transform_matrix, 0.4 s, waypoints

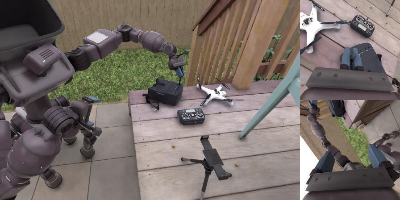R 665 -7 984, -22 83 -52, 0 -53 -85, 93. L 769 578 918, 72 -32 -62, -36 -93 6, 7. Camera 1159 -308 1483, -44 64 -63, 81 59 2
right matrix: 0.976 0.003 -0.216 0.665 0.184 -0.531 0.827 -0.007 -0.112 -0.848 -0.519 0.984; gripper: 0.093
left matrix: 0.594 -0.360 0.719 0.769 -0.180 -0.931 -0.318 0.578 0.784 0.059 -0.618 0.918; gripper: 0.007

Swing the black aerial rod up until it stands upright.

right matrix: 0.976 0.002 -0.216 0.665 0.184 -0.531 0.827 -0.007 -0.113 -0.848 -0.519 0.984
left matrix: 0.591 -0.362 0.721 0.769 -0.176 -0.930 -0.322 0.578 0.787 0.063 -0.613 0.916; gripper: 0.000
